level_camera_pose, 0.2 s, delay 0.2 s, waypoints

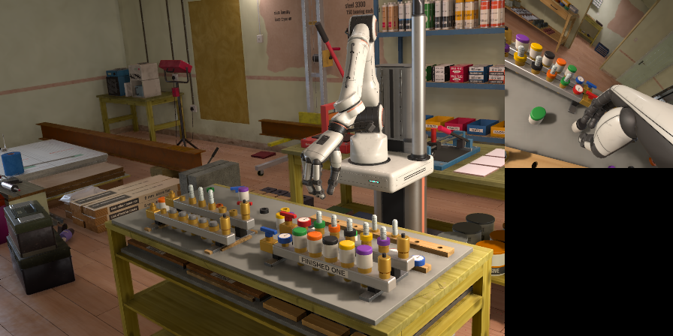R 190 577 1733, -1 100 0, -84 -1 -55, 20, tips 21 46 176, 34 87 178, 9 88 178, -14 57 94, -31 55 84. Base. Camera 742, -2 27 96, 100 8 0
R547644683499600500416499445020t500500500i500500500m500500500r500500500l500500500 B500500500

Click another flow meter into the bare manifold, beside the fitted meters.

R560647679500600500420500440020t500501501i500499500m500500501r500500499
